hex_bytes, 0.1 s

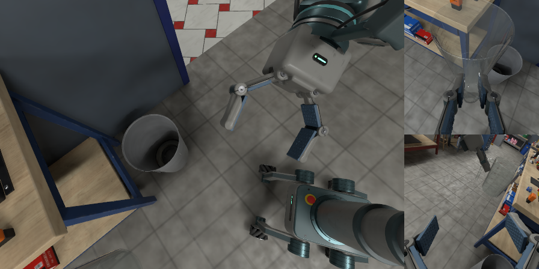R 55 221 53, -45 35 -82, -87 -39 31, 96. L -123 259 -196, -71 64 30, 38 0 92, 20. Base. Camera 842, -10 95 30, 99 10 0

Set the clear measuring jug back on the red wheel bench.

800800800800800800000800800800800800800FE288185B873
